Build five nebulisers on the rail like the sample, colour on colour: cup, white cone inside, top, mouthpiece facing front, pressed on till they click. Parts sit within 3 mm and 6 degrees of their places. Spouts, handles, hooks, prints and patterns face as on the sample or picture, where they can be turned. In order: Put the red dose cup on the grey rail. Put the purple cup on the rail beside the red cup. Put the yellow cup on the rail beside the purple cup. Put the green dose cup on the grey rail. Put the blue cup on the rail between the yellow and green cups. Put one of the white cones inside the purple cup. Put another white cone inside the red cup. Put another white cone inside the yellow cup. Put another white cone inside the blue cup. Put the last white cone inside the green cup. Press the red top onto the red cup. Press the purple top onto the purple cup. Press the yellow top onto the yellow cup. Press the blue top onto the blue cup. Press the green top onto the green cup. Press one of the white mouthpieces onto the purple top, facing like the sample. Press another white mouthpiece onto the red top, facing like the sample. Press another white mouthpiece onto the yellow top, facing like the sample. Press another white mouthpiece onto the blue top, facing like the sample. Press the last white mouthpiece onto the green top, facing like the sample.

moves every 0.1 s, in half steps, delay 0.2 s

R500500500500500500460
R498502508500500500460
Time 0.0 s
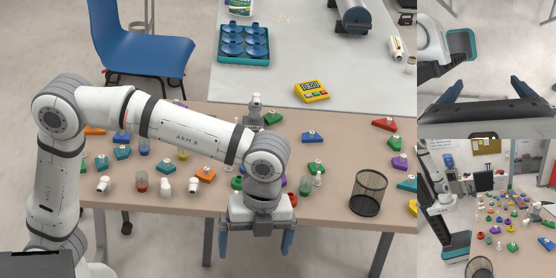C535 R534696438499600500599501511110e445634464

R491504520500498500460
R482510543500496500460
R472516569500496500462
R459522592500494500500
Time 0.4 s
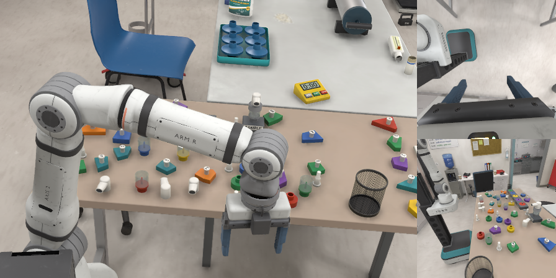C535 R533697441499600500599501512088e443633465

R448526606500494500500
R439530610500492500500
R436530611502492501500
R431530608502492501500
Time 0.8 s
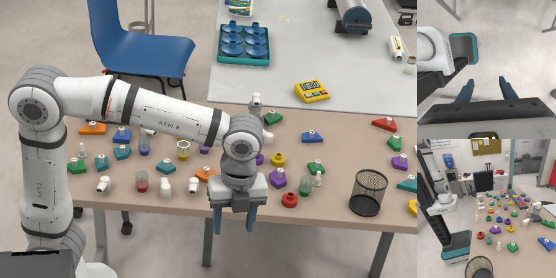C535 R523702462499600499599501517055e433632469

R427532606503490499500
R422532603503490499500
R418532598502490501500
R415534594502490501500
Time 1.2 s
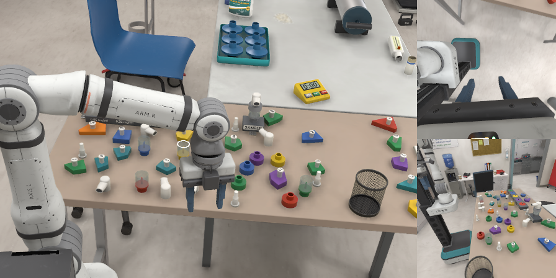C535 R509709485500600500597500524055e420633468

R410534591502488501500
R404534586502488501500
R400534581502488501500
R399532575503490502500
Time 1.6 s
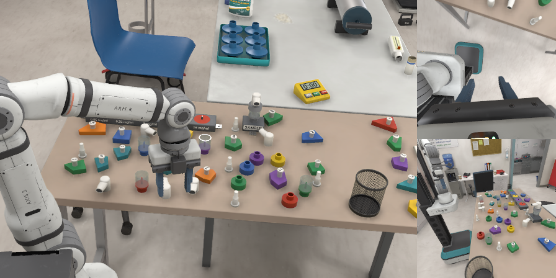C535 R490716505500600499595500531055e413634461

R394532571502490504500
R388534565501488503500
R384534560502488501500
R384534553502488501500
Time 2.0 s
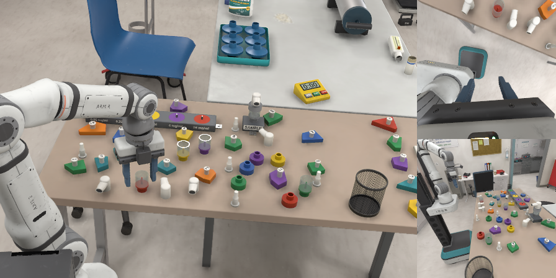C535 R468724521500600499592500539055e414635452

R382532547501490503500
R378532543501490503500
R376532539502490504500
R373532532502490504500
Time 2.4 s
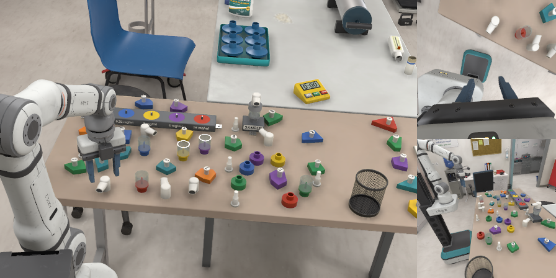C535 R443731532500600499589500546055e423634449

R374532526501492503500
R372530521501492503500
R373528516501492503500
R385526512501494503500
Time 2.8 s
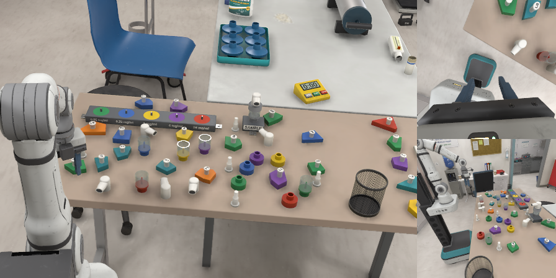C535 R416738539500600500585500552055e430633458

R403522508501494503500
R428516505499494502500
R452508502499496502500
R475504504
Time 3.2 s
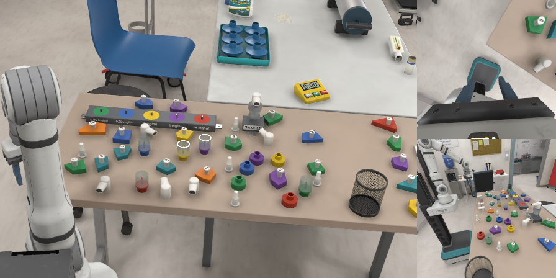C535 R395743541500600500583500556055e428632470

hold
R497500501
hold
hold
B500500496
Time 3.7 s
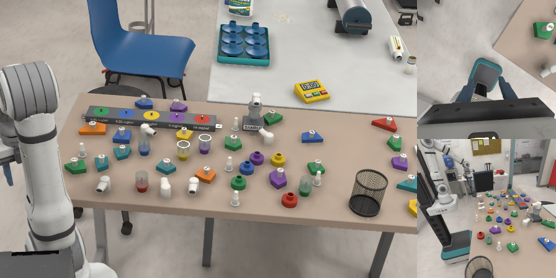C535 R389744541500600500582500558055e426632474

B501500485
B501500468
R503500502 B501500449
B502500432
B503500418
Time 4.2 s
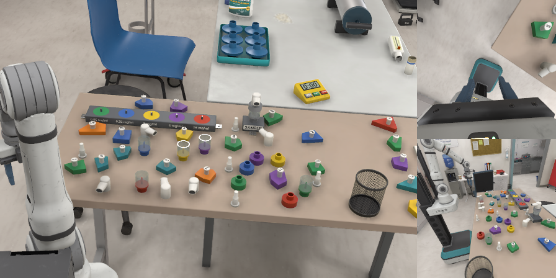C535 R390744542500600500582500557055e426632475

B503500407
R502500501 B502500400
B502499399
B502498402
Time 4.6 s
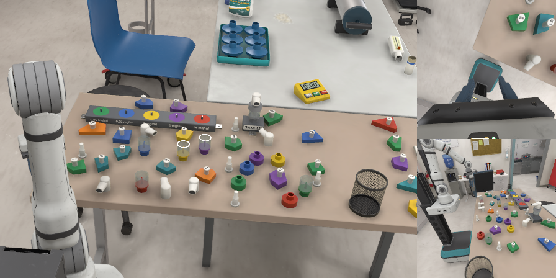C535 R405744549500600500591501542055e429632476

B502498410
B501498422
B502497438
B501497454
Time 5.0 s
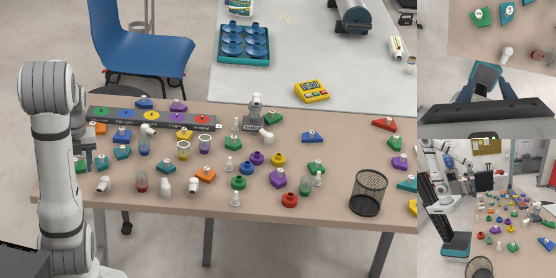C535 R425744553499600500598501522055e433632477

R497500501
hold
hold
R500500500
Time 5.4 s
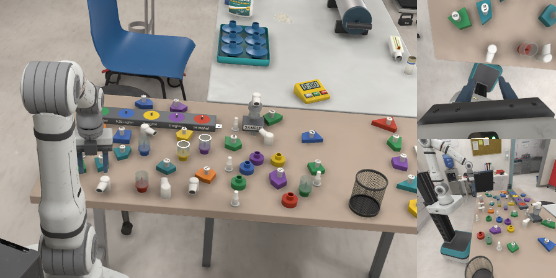C535 R435744554499600500599501512055e435632477

hold
hold
R500500500
hold
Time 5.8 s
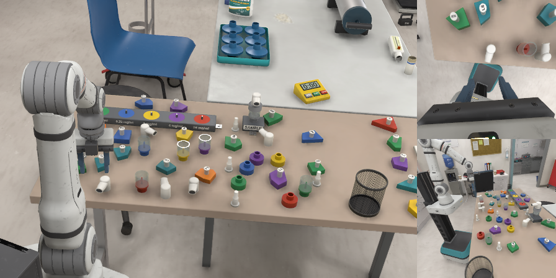C535 R435744554500600500599500511055e435632477

hold
B500500500
B504500496
B514500487
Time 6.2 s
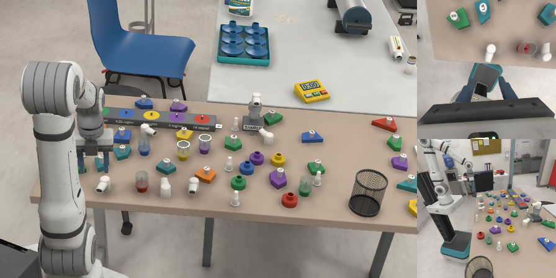C535 R435744554500600500599500511055e435632477

B526500477
B535501471
B540501462
R500500500 B540501456
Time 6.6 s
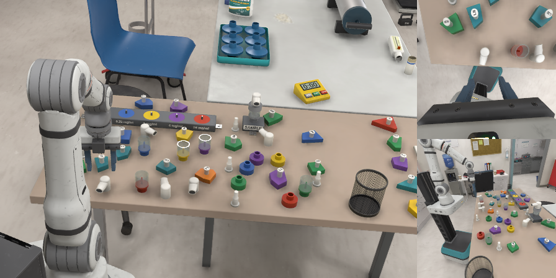C535 R441744558500600500600500508055e439632481

B537501455
B530501460
B519500469
hold
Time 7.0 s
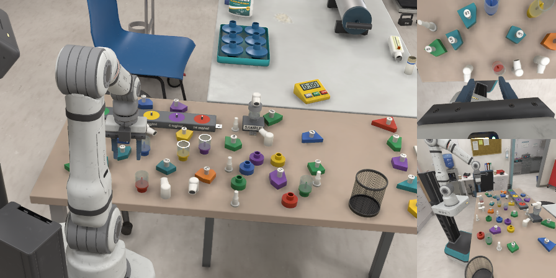C535 R458744572499600500600501499055e448632496

hold
hold
hold
hold
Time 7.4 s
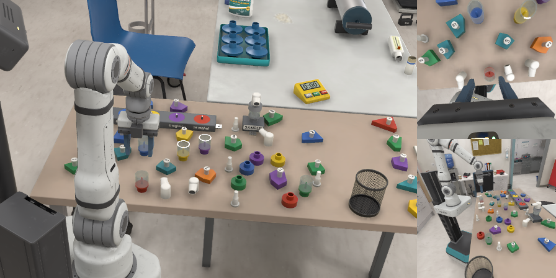C535 R463744575499600500600501494055e450632500

hold
R499500497 B500500500
R500508493
R501518487
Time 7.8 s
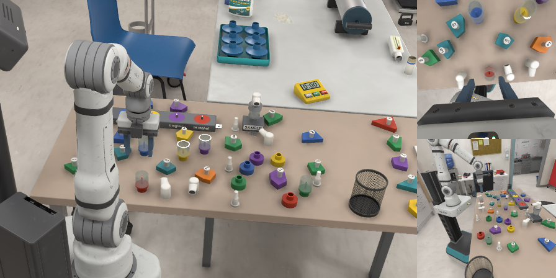C535 R464744576499600500600501494055e451632500

R500532477
R499542474
R499538481
R499526490
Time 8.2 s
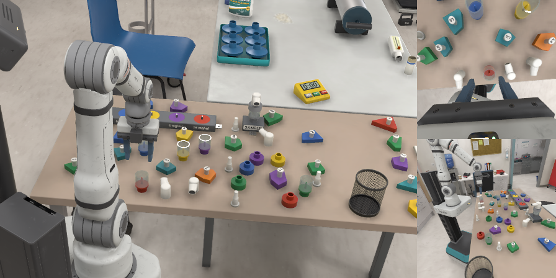C535 R464748573500600500600500494055e451632500

R499512497
hold
hold
hold
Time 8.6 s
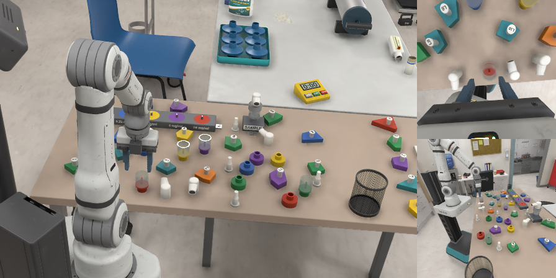C535 R463754570499600500600501494055e451632502

R505506503
R510516506
R510530506
R509540505501502498500
R505544503
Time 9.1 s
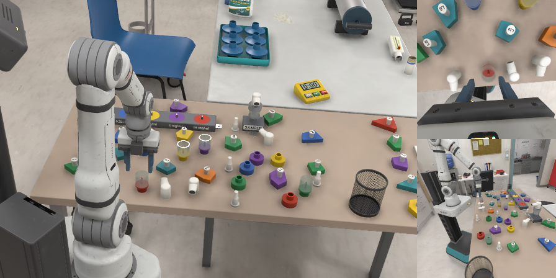C535 R465756571499600500600501494055e452633505

R501540503500500500500
R500526500
R500514500500500500471
R500506500
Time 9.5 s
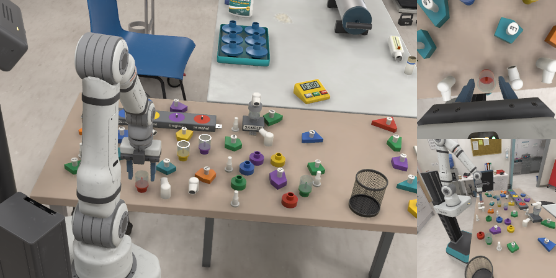C535 R466765572500600500600500493055e454634513

R500504500
hold
hold
hold
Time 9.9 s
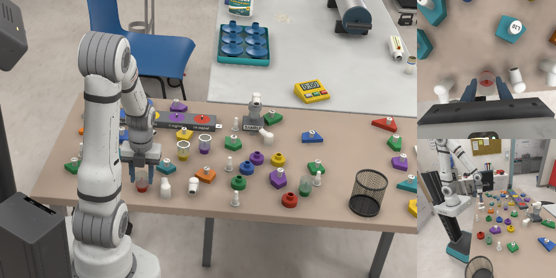C535 R466767572500600500600500493040e454634515

R500488500
R500474500
R499450497
R500432500
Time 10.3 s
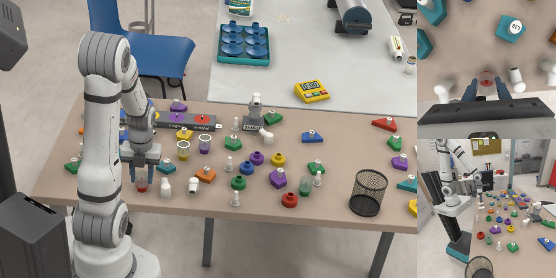C535 R466766572500600500600500493040e454634515

R503430506
R507444516
R520462542
R533478567
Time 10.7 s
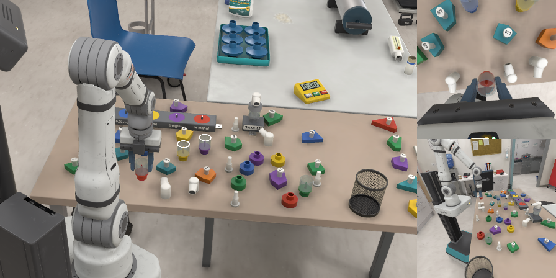C535 R466753572500600500600500493040e452633504

R544490592
R552496606
R553500612
R553500612
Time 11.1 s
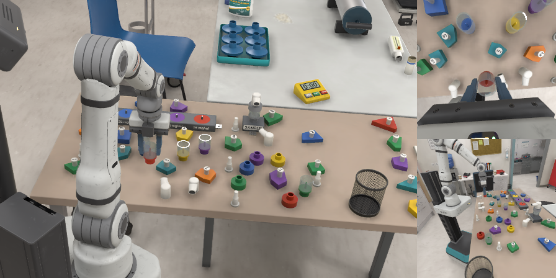C535 R472748585500600500600500493040e454634512

R553500612
R553500612
R553500612
R553498612
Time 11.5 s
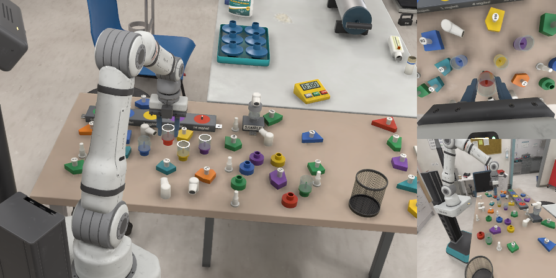C535 R484748609500600499600500493040e461641533

R553498612
R551500611
R551502608
R549504602503498499500
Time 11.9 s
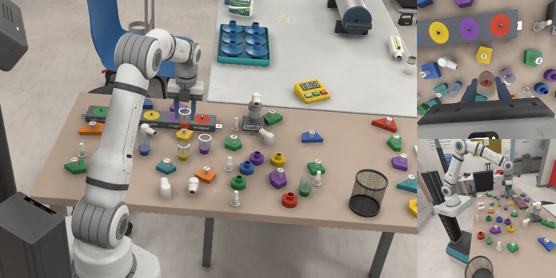C535 R496747633500600499600500493040e469653552

R542512587
R531520566
R518522541
R508518518
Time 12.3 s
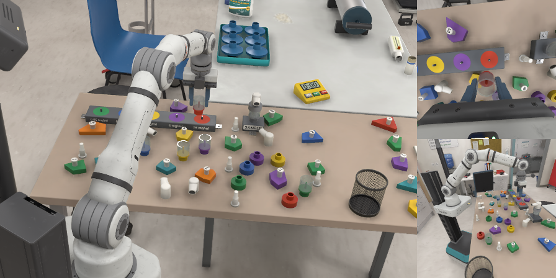C535 R507749655500600500600500494040e477670569

R502510504
hold
hold
hold
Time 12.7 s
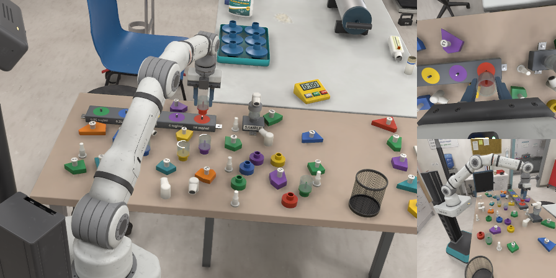C535 R510753660500600501600500494040e479678573

R498502503
R498504508
R499506506
R499506502
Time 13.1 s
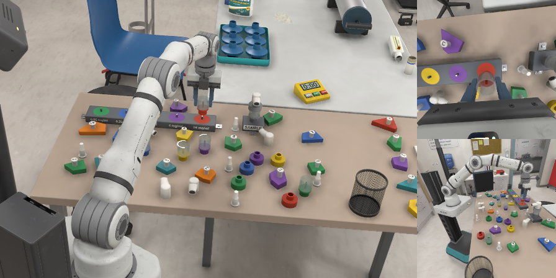C535 R510753660500600501600500494040e479678574

R498510499
R498514499
R500516500
R500516500
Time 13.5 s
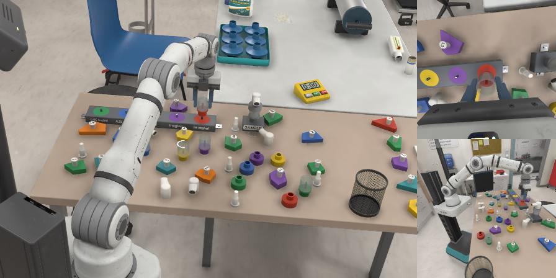C535 R509756661500600501600500494040e479679574

R500516500
R500516500
R500518500
R500520500
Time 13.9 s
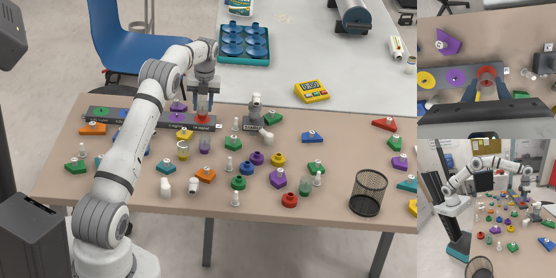C535 R509759661500600501600500494040e479680575

R500524500
R500532500
hold
hold
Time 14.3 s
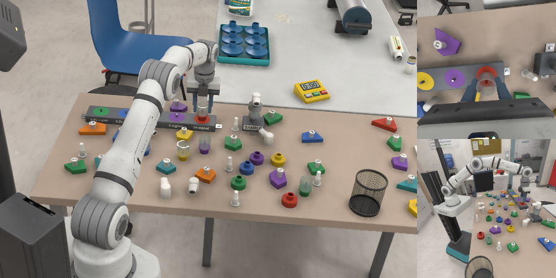C535 R509760661500600501600500494040e479681575

R500538500
R500542500
hold
hold
R500520500
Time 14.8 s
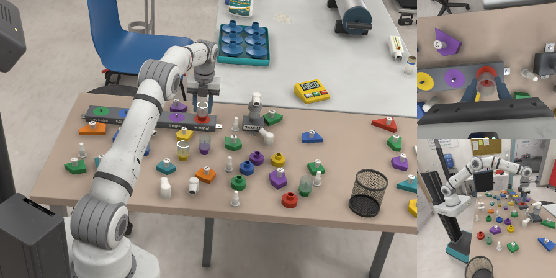C535 R509760661501600502600500494040e479681575

R500504500497500501510
R500500500497500501509
hold
hold
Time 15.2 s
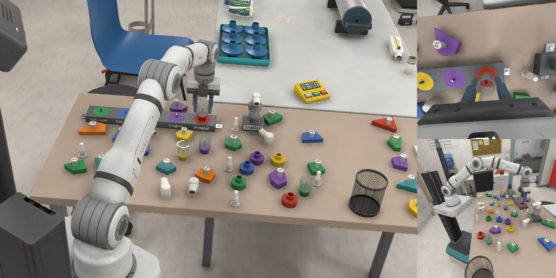C535 R509760661500600502600500494040e479680575

hold
R498498499
hold
hold
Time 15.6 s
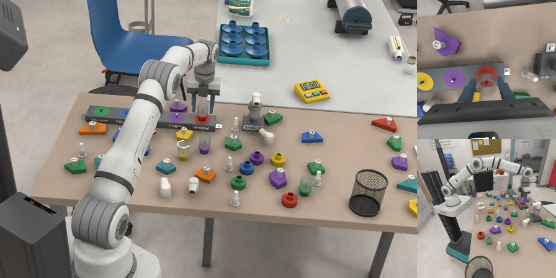C535 R509761661500600501600500494049e479681575

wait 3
R500488500
R500474500
R499458497
R501450491500500500505
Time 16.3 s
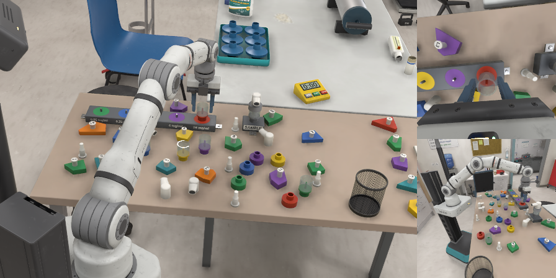C535 R509759661500600501600500494049e479681575

R503458471
R504476445
R507492416
R509500397
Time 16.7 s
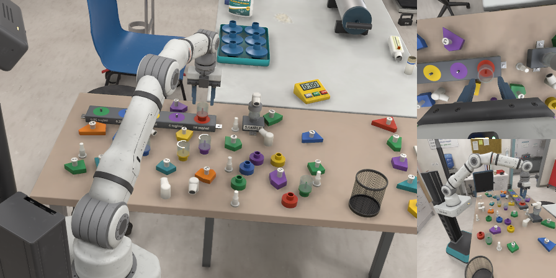C535 R510750657500600501600500494054e478676572

R510508388
R509514389
R506522409
R505526431
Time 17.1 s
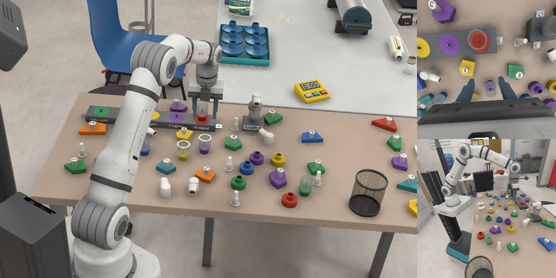C535 R511751635500600501600500494054e477659557

R504526461
R501520482
R501512494
R501504498498500499500
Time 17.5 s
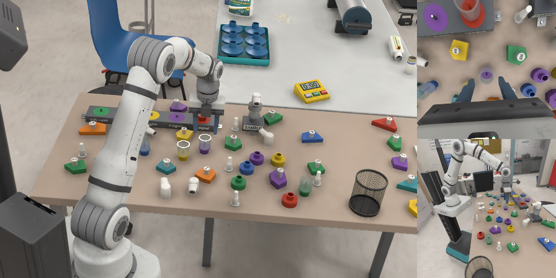C535 R512756623500600501600500494054e476652548

hold
hold
R498512503
R500524504
